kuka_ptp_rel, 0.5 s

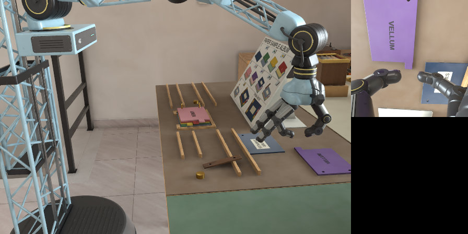R joints 16 80 -33 43 36 64 137, 881 -412 47, 0 0 -100, -100 -5 0, 30, tips 0 -28 158, 30 124 157, 0 26 161, -30 125 157. Torso joints 665. Camera 526 -1330 448, -1 94 -34, 100 -1 -3

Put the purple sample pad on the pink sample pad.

PTP_REL {A1 0.38, A2 2.51, A3 0.34, A4 -1.81, A5 0.22, A6 -0.98, A7 1.02}
